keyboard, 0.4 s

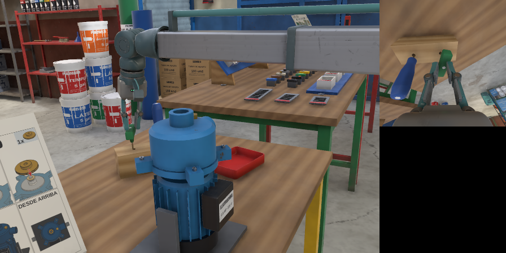R -180 300 964, -13 98 13, -93 -8 -35, 20. Base. Camera 451, -2 31 95, 100 5 0

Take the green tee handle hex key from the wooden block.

> a1 r6 i1 e2 z5
